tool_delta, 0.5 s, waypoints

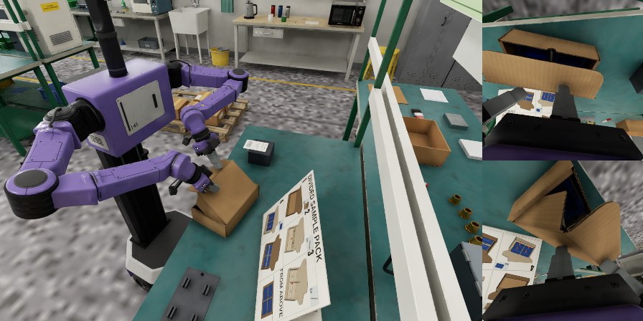R -98 661 647, 48 82 32, -55 0 84, 0. L -95 645 758, 41 87 -26, 54 0 84, 0. Base. Camera 820, 0 63 77, 100 0 0

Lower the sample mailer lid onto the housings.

R501502500501501501500 L507500501500500500500 B500500500
